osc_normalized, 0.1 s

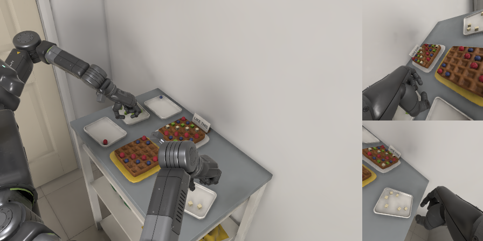R 492 -281 173, 0 0 -100, 98 18 0, 12, tips 15 27 125, 15 66 126, 6 44 74, -10 40 66, -22 39 60. L 474 177 90, 1 0 -100, -95 33 -1, 10, tips 18 -29 106, 17 -64 108, 7 -43 74, -10 -40 66, -22 -39 59. Base. Camera 145 -672 827, 44 63 -63, 85 -53 6

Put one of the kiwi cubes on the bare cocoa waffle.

[0.000, 0.000, 0.000, 0.000, 0.000, 0.000, 0.74, 0.000, 0.000, 0.000, 0.000, 0.000, 0.000, 0.000, 0.000, 0.000, 0.000, 0.000, 0.000, 0.000, 0.000, 0.000, 0.066, 0.105, 0.000, 0.008, 0.004, -0.047, 0.80, 0.000, 0.000, 0.000, 0.000, 0.000, 0.000, 0.000, 0.000, 0.000, 0.000, 0.000, 0.000, 0.000, 0.000, 0.000, 0.000, 0.000, 0.000]
